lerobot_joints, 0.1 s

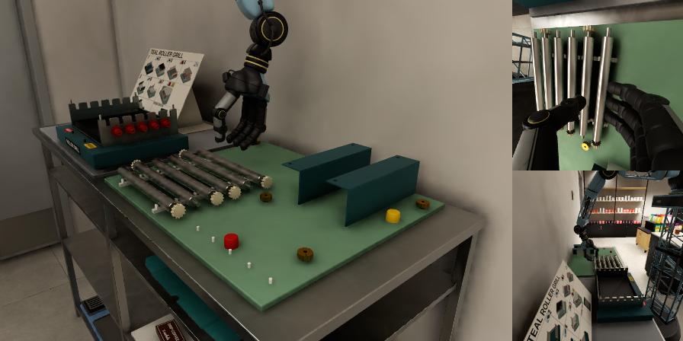R joints 19 80 -17 79 27 48 -29, 588 -303 105, -32 21 -92, 88 -29 -37, 34, tips 0 -32 176, 30 25 178, 0 25 178, -30 25 178. Torso joints 972. Base. Camera -227 -853 384, 81 47 -36, 50 -86 0
{"j1.pos": 19.0, "j2.pos": 80.2, "j3.pos": -16.9, "j4.pos": 78.9, "j5.pos": 27.0, "j6.pos": 48.1, "j7.pos": -29.1, "grip.pos": 22, "thumb_x.pos": 0.0, "thumb_y.pos": -32.5, "thumb_z.pos": 175.7, "index_x.pos": 30.3, "index_y.pos": 24.7, "index_z.pos": 178.0, "middle_x.pos": 0.0, "middle_y.pos": 25.0, "middle_z.pos": 177.9, "ring_x.pos": -30.3, "ring_y.pos": 25.4, "ring_z.pos": 178.0, "t1.pos": 972.5, "forward.pos": 0.0, "left.pos": 0.0, "turn_left.pos": 0.0}

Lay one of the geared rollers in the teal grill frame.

{"j1.pos": 16.5, "j2.pos": 82.9, "j3.pos": -19.6, "j4.pos": 76.0, "j5.pos": 25.9, "j6.pos": 48.8, "j7.pos": -24.8, "grip.pos": 22, "thumb_x.pos": 0.0, "thumb_y.pos": -29.0, "thumb_z.pos": 175.3, "index_x.pos": 30.3, "index_y.pos": 25.0, "index_z.pos": 177.6, "middle_x.pos": 0.0, "middle_y.pos": 25.2, "middle_z.pos": 177.4, "ring_x.pos": -30.3, "ring_y.pos": 25.0, "ring_z.pos": 178.0, "t1.pos": 972.6, "forward.pos": 0.0, "left.pos": 0.0, "turn_left.pos": 0.0}
